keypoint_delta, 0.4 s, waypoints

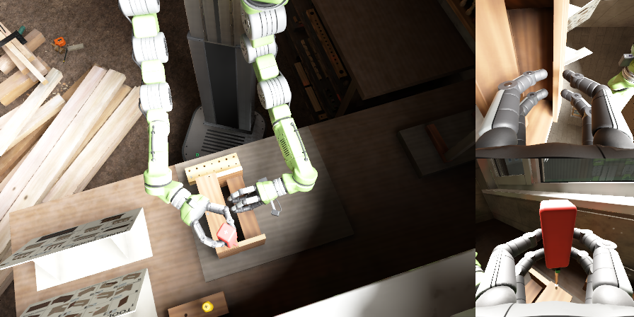R -54 1056 204, 79 15 -59, -60 -1 -80, 35, tips 18 -22 144, 18 28 147, -18 29 147, -18 -22 144. L -36 1234 340, -93 24 -30, -23 -97 -7, 23, tips 19 19 147, 18 -20 146, -18 -19 146, -18 19 147. Base. Camera 2208, -2 92 38, 100 2 0

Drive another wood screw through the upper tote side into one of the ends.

R501511500491503488509504512t500537480i501445466m501446467r500549466 L500500499502505501500496500t500500500i500500500m500500500r500500500 B500500500
